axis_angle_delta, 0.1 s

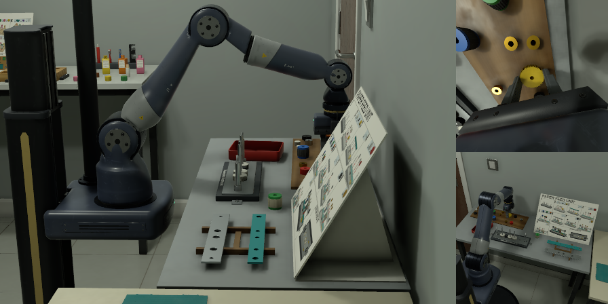R 609 5 27, 0 0 -100, 100 -1 0, 46. Base. Camera 464 -1880 570, -7 96 -27, 100 6 -2

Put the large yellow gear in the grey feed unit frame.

position: 0.0 0.0 0.0; rotation: -0.34 0.94 -0.03 0.1; gripper: 3.6
base: 0.0 0.0 0.0
